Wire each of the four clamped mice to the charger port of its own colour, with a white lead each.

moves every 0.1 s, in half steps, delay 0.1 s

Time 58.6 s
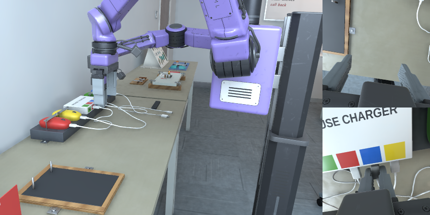C518 R438596539498600500517500599015e514523571 L459562449500600500517500599092e513465401

R470498506
R472500506
hold
R488500503
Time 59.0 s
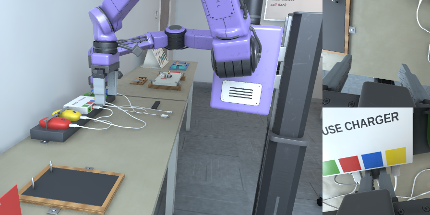C518 R437596539500600500517500599015e513524568 L460562449500600500517500599092e513465401

R496500502
R500500502
R504500500
hold
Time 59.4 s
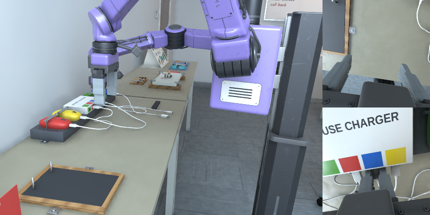C518 R437596539498600500517500599015e514523570 L459562449500600500517500599092e513465401

hold
R502498500
hold
hold
R502498500500500500510
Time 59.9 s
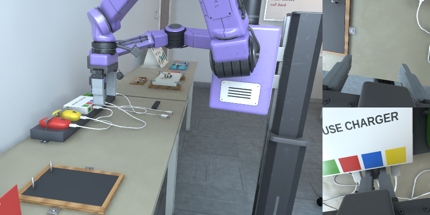C518 R437596539497600500517500599015e514522571 L459562449500600500517500599092e513465401

hold
hold
hold
R502498500
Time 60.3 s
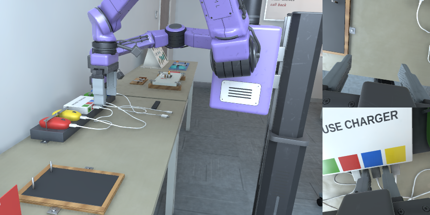C518 R437596539497600500517500599025e514522571 L459562449500600500517500599092e513465401

R504494500500500498500
R508484499
R514472499500500498500e503488512
R520464498500498496500e509486519
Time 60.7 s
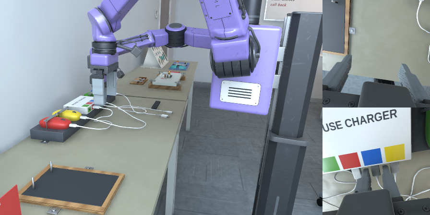C518 R438594539498600500517500599025e514521572 L459562449500600500517500599092e513465401

R526462498500490496500e512480523
R534470501500476496500e516482531
R545478507500460498500e523484544
R561490513500438498500e533494560
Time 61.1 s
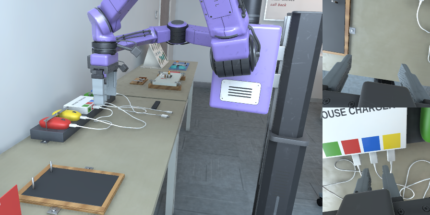C518 R443588539500600500505500600025e517518577 L459562448500600500517500599092e513465401

R576496518500418498500e544496571
R588500521500402500500e552502578
R594500523500394500500e558506578
R596500523500392500500e562516576
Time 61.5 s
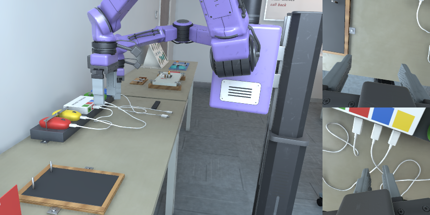C518 R457588543499600500454500589025e525518590 L459562449500600500517500599092e513465401

R596500523500390498500e561520568
R596500523500390498500e565518563 Le500502494
R598502523502390498500e567516557
R598502523502390498500e568522553
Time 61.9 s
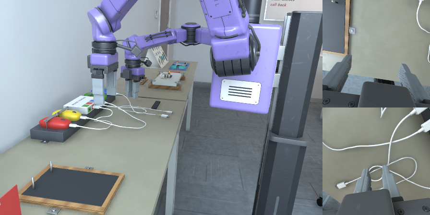C518 R474588547499600500409499542025e537521602 L459562449500600500517500599092e513465400

R598500523502390498500
R596500525500390498500
R598502525500390498500
R598502525500390498500e581520540
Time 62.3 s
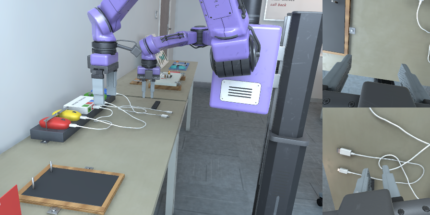C518 R490588551499600500402499479025e550524610 L459562449500600500517500599092e513465400

R596500523500390498500e587524533
R592502521500396498500
R584502520500404498500
R569506517502422500500
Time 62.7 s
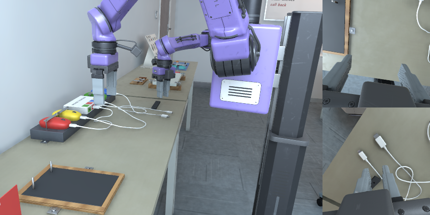C518 R506588555500600500433500425025e564527615 L459562449500600500517500599092e513465400

R551508512502442500500
R533510508500464498500
R516510505500480498500
R506508502
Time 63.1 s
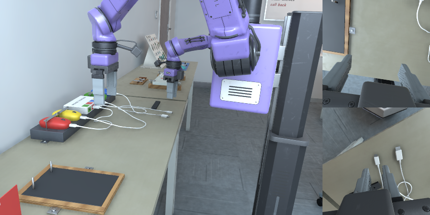C518 R513589556500600500457500410025e571527617 L459562449500600500517500599092e513465400

hold
hold
hold
R496506500
R492512503500502500500
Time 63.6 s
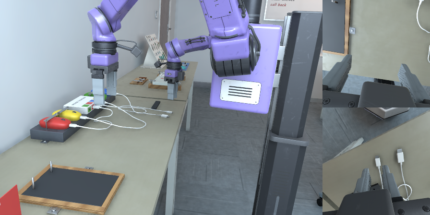C518 R513590556500600500457500409025e571528617 L459562449500600500517500599092e513465400

R486526503
R482538503
R484552503
R486562503e490530497
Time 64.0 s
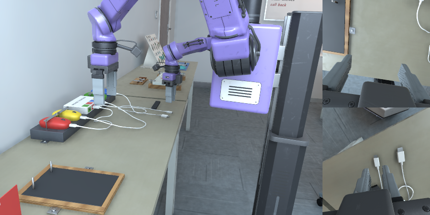C518 R511596557500600500457500410025e569530616 L459562449500600500517500599092e513465400

R492560503
R496554500
R500538500
R500526500
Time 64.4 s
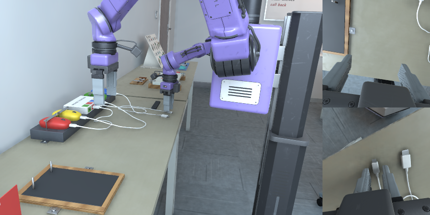C518 R510606557500600500457500410025e568534616 L459562449500600500517500599092e513465400

hold
R500506500
hold
hold
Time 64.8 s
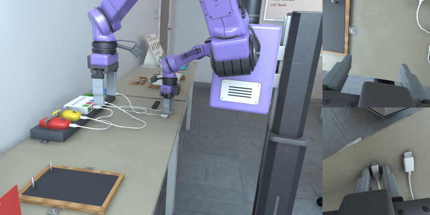C518 R510607557500600500457500410025e567534615 L459562449500600500517500599092e513465400

hold
R500500500500500500475
hold
hold
hold
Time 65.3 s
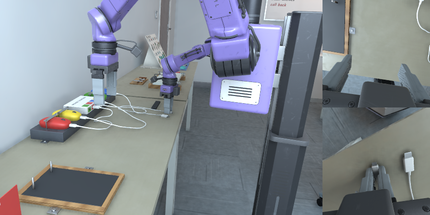C518 R510607557500600500457500410011e567534615 L459562449500600500517500599092e513465400

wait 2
R500490500
R500480500
R500460500500502500500
R496444500500506500500
R486430503500520500500
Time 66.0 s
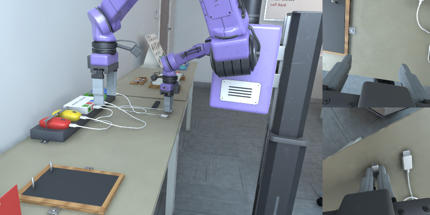C518 R510603557500600500456500410011e568532616 L459562449500600500517500599092e513465400

R474426504500536500500
R456438507500558498500
R441454511500576498500e461480493
R429476513498594498500e453490488
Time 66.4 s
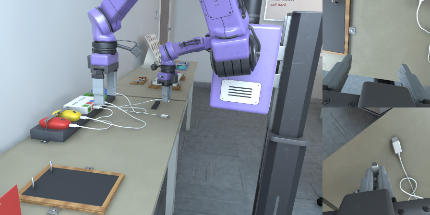C518 R505591558500600500436500423011e564527615 L459562449500600500517500599092e513465400

R421488514500604500500e449490486
R417498514500610500500e449492484
R417500514500610502500
R417500516500612502500
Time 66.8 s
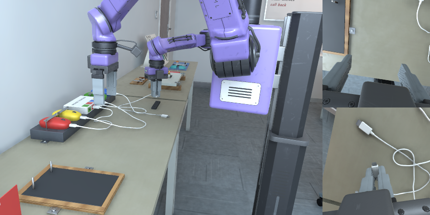C518 R491589560501600499403501474011e555526612 L459562449500600500517500599092e513465400

R415500517500612502500
R415498517500612502500e450488476
R415500515500612502500e446490470
R417500514500612502500e450492470
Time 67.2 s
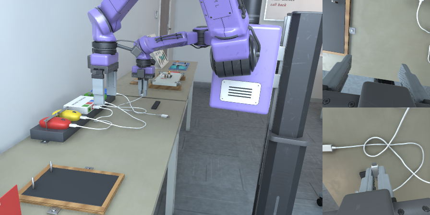C518 R477589563500600499408500539011e546523608 L459562449500600500517500599092e513465400

R417500514500610502500e445486464
R417500516498610502500e447484462
R417500516500610502500e447486458
R421506516500606502500e451494458
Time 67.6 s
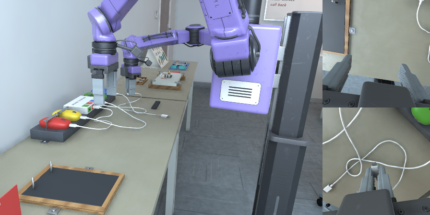C518 R462589566499600499452500588011e536520601 L459562449500600500517500599092e513465400

R427512514500596502500e450500456
R441524511500578502500e459508461
R454534507500560502500
R472536506500536502500
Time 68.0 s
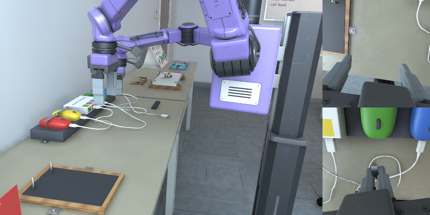C518 R450592568498600500505500600011e528521594 L459562449500600500517500599092e513465400

R484532503500520502500
R488520503
R486512503
R486504503
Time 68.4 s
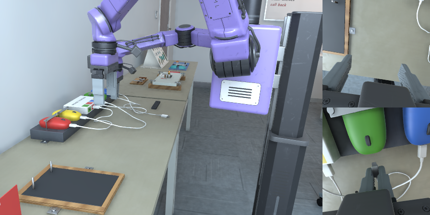C518 R447597568498600500518500598011e526523592 L459562449500600500517500599092e513465400

R488502501
R492500501
hold
hold
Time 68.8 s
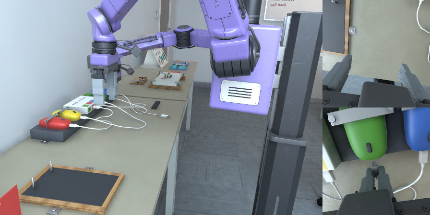C518 R445597569498600500517500598011e525524590 L459562449500600500517500599092e513465400

hold
R496498502
R494498502
R490498503
R490500501
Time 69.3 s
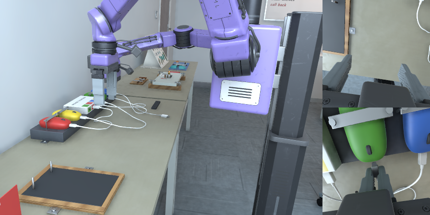C518 R444597569498600500517500598011e524524589 L459562449500600500517500599092e513465400

R486500501
R482498503
R478498504
R474498504
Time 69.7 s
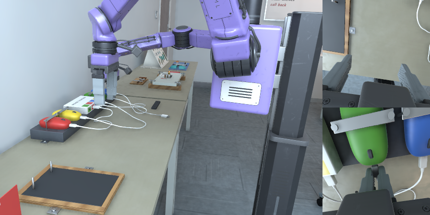C518 R442597569499600500517500599011e523525587 L459562449500600500517500599092e513465400

R476498506
R482498503
R490500503
R498500502
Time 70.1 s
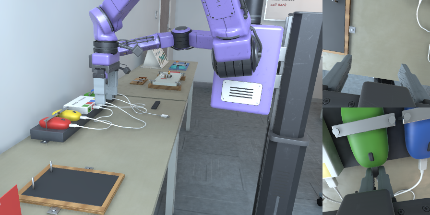C518 R442597569500600500517500599011e522525585 L460562449500600500517500599092e513465400

R502500502
R504498500
R504498500
hold
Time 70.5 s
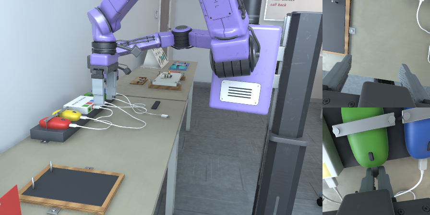C518 R442597569498600500517500598011e523524588 L459562449500600500517500599092e513465400

hold
hold
R504498500500500500510
R502498500
hold
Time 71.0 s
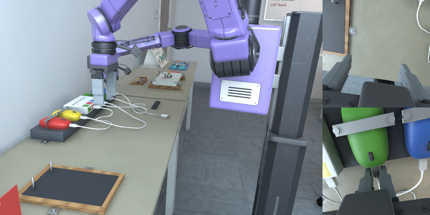C518 R442597569497600500517500598021e523524588 L459562449500600500517500599092e513465400

hold
R502498500
R504492500e500500504
R510480499500498498500e505496508
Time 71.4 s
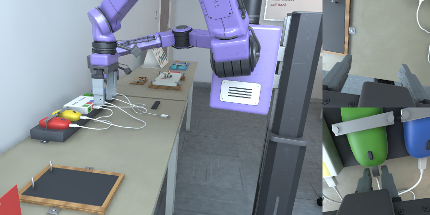C518 R442597569497600500517500598021e524524588 L459562449500600500517500599092e513465400

R514468497e509488511
R520460494500496496500e511482513
R524460494500490496500
R531466490500476496500
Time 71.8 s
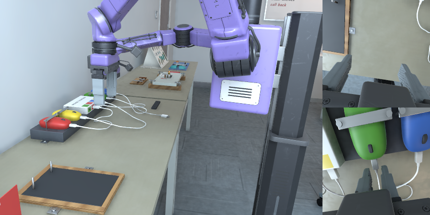C518 R445592569499600500516500599021e525521590 L459562449500600500517500599092e513465400

R541478485500458498500
R554488478500436500500
R566496473500416500500e539502541
R574498468500402500500e543510543
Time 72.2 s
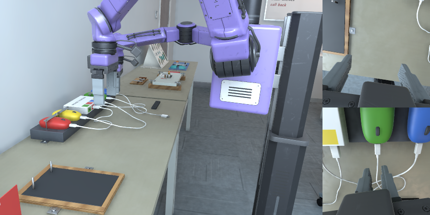C518 R452588566499600500489500599021e531519596 L459562449500600500517500599092e513465400

R580500468500394498500e541516539
R580500466500392498503e543516537
R582500466500390498500e541518533
R581502464500390500500
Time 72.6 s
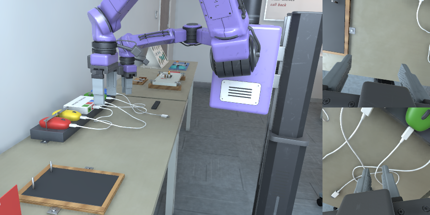C518 R465588560499600500433500574024e538522603 L459562449500600500517500599092e513465400

R584500466500390500500
R583502464500390498500e538516525
R581500464500390498500e536518523
R581500464500390498500e534518520
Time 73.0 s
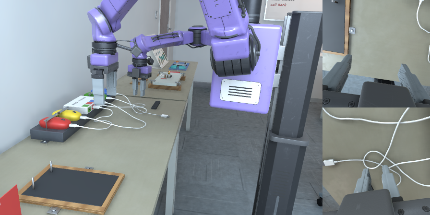C518 R480588554499600500401499517024e545524608 L459562449500600500517500599092e513465400

R582500466500390498500e533516518
R582500466500390498503e531518516
R582500466500390500500
R578502466500396500500
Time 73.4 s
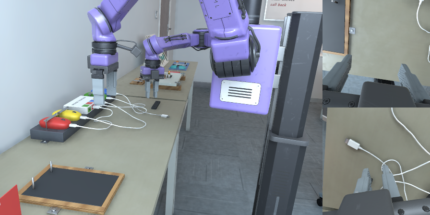C518 R494588548500600500412500453027e551527611 L459562449500600500517500599092e513465400

R570502471500404500500
R558504475500422498500e517514507
R543508481500440498500
R527510488500462498500
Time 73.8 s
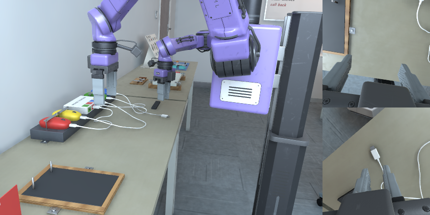C518 R505588544499600500449500414027e554529612 L459562449500600500517500599092e513465400

R514510495
R506508498500494500500
hold
hold
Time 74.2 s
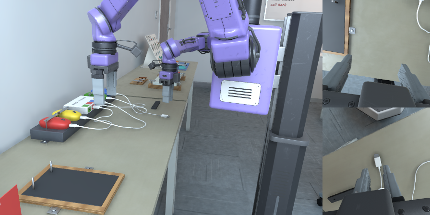C518 R508590542500600500460500408027e555530612 L459562449500600500517500599092e513465400

hold
R496504502
R492512503
R486526503500498500500
R482538503
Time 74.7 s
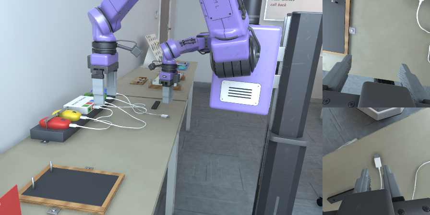C518 R507591543500600500460500408027e554531612 L459562449500600500517500599092e513465400

R484552503
R486562503500498500500e495536492
R492562501
R496554500
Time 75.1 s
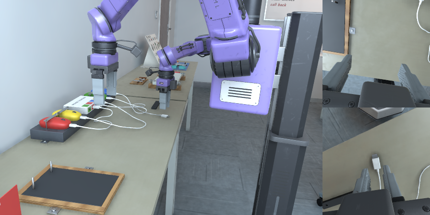C518 R505600543500600500462500408027e553536611 L459562449500600500517500599092e513465400

R500540500
R500526500
hold
R500504500
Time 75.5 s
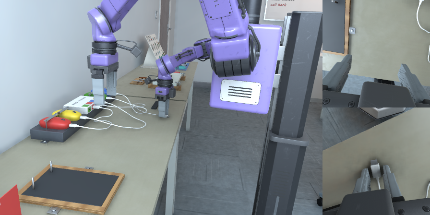C518 R504607543500600500462500408027e553539610 L459562449500600500517500599092e513465400

hold
R500500500500500500473
hold
hold
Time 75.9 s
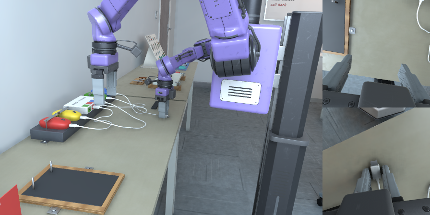C518 R504607543500600500462500408015e553539610 L459562449500600500517500599092e513465400

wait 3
R502490500
R500480500
R500460500500502500500
R496442498500506500500
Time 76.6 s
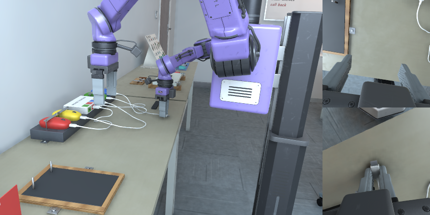C518 R504605543500600500462500408015e553537610 L459562449500600500517500599092e513465400

R486428495500520500500e486470497
R473426490500536500500
R455440483500560498500
R438456479500580498500
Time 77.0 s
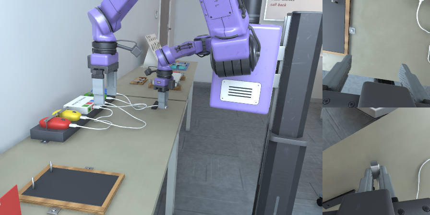C518 R501593542500600500449500414015e550531610 L459562449500600500517500599092e513465400

R424476474500596498500e435474465
R417488470500606500500e435476461
R415498470500610500500e437482457
R415500470500612502500e441480456
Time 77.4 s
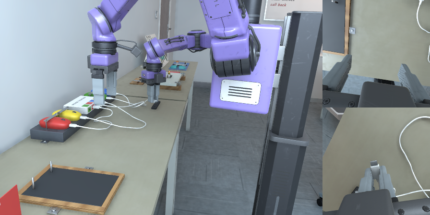C518 R489589538501600500411501455015e538526603 L459562449500600500517500599092e513465400

R414500470498612502500e442482450
R414500470498612502500e444476446
R413500468498614502500e448478446
R413500468500614502500e447478438
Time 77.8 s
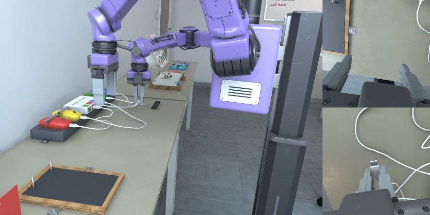C518 R474589532500600499402501520015e528523594 L459562449500600500517500599092e513465400

R414498470500614502500e451482438
R414500470500612502500e450484430
R414500470498612502500e454482427
R414502470500612502500e456486419
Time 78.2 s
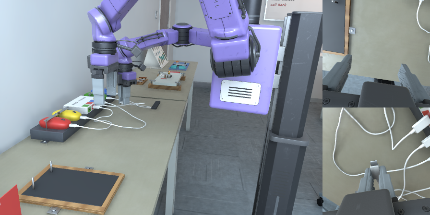C518 R459589527500600499436500577015e519520582 L459562449500600500517500599092e513465400

R418506472500608504500e462492421
R424510474500600504500e464506421
R438520479500582504500
R453528486500562502500
